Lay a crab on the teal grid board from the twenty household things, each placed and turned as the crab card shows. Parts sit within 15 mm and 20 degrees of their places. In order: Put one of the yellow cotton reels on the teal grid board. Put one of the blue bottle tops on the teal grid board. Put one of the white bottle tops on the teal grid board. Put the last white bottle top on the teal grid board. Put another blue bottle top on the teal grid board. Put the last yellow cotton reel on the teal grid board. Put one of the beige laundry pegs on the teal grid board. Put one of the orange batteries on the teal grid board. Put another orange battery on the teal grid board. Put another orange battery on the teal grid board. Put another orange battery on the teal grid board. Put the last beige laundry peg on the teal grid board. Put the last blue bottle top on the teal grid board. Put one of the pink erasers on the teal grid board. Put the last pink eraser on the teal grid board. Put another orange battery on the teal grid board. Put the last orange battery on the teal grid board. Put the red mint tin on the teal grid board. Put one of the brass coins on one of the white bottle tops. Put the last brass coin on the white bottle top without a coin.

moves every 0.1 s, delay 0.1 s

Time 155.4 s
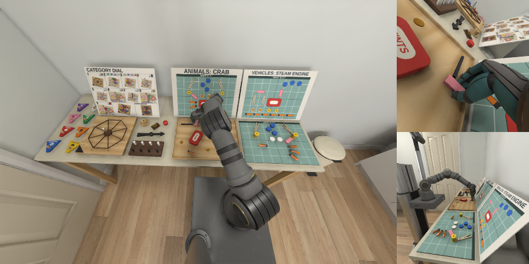C557 R500666381500600500402500518017t513523605i518553606m503553606e517582312

R501495500t501515495i499492497m501497498e497499498
R502487500500501500500t501515495i499491497m501495498
R508478497500505500500t501515495i500490497m500494498
R519471493500511500500
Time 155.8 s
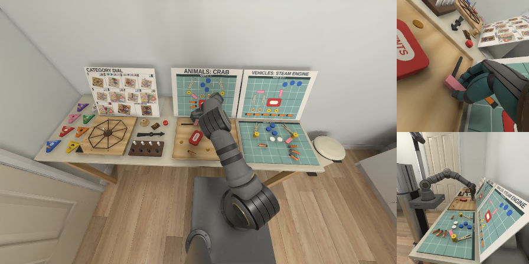C557 R501664381500600500402500519015t513526604i518553605m504554605e517581311

R532471489500519500500t501514496
R543478486500525500500
R549487483499529500500
R551494482499530500500
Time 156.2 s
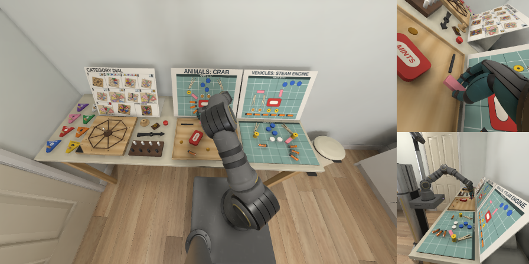C557 R512655378500600501409500541015t513525604i518553605m503553605e518570306

R551498482499531500500
R551500483500531500500e506482486
R552500483500531500500
R552500483500531499500
